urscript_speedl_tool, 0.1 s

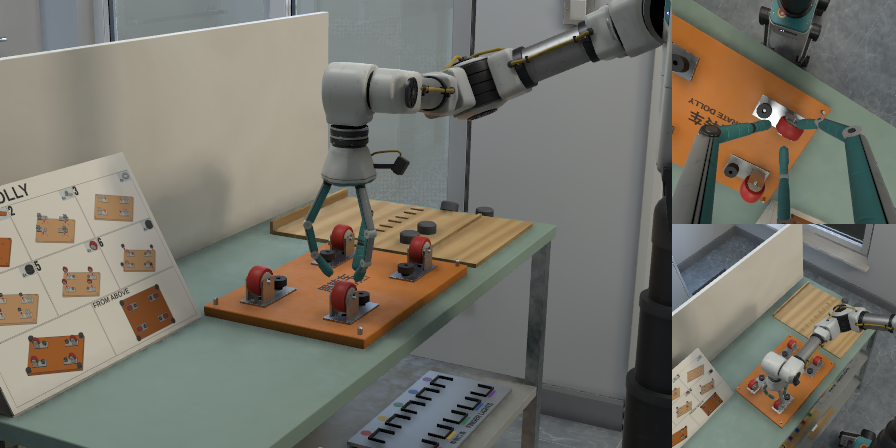R 21 540 1634, 0 100 -1, -48 -1 -88, 45, tips 0 -29 199, 25 14 199, -25 14 200. Base. Camera 636, 0 27 96, 100 0 0

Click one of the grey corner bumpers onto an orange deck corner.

speedl(in_tool([-0.046, -0.226, -0.029, -0.11, -0.01, 0.28]), a=5)
rq_move(176)
set_thumb([0.000, 0.000, 0.000])
set_index([0.000, 0.000, 0.000])
set_middle([0.000, 0.000, 0.000])
set_base([0.000, 0.000, 0.00])
